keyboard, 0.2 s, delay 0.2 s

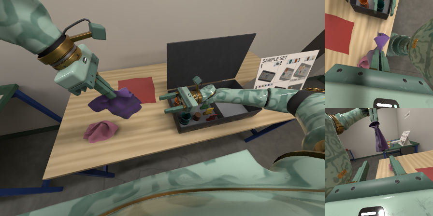R 10 354 266, -95 -7 -31, -31 1 95, 60. L -154 241 222, 33 94 8, 22 1 -97, 4. Base. Head -14 55. Camera 606, 0 82 57, 100 0 0

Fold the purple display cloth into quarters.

R> a7 f8 w8 k1 q3 j1 L> x4
